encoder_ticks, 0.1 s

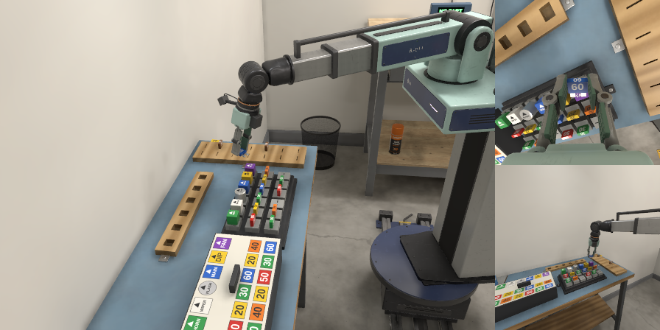R joints -15 88 97 97 -4 -75 -125, 733 163 943, 23 -2 -97, -62 -77 -13, 28. Torso joints 701. Base. Camera 709 1254 1588, 0 -84 -54, -100 3 -6
1880,3046,97,97,1998,1192,627,28,701,0,0,2048

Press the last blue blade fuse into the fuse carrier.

1812,3043,53,53,1837,1357,668,0,701,0,0,2048
